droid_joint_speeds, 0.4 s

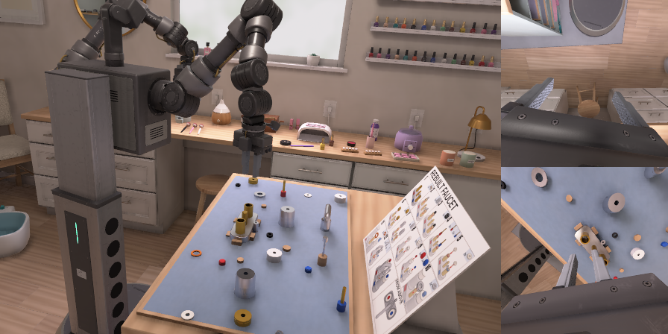R joints -21 146 -120 136 38 20 -95, -4 -570 179, 0 0 -100, -19 -98 0, 27. L joints 147 -10 -132 99 -28 48 -156, 457 -20 259, 0 0 -100, 0 100 0, 110. Torso joints 746. Base. Camera -997 -1032 619, 84 39 -36, 44 -89 6

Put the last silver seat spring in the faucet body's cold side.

[0.01, 0.00, -0.01, 0.00, 0.00, 0.00, -0.01, 0.75, 0.01, 0.00, 0.01, 0.01, 0.00, -0.01, 0.01, 0.00, 0.000, -0.148, 0.000, -0.003]
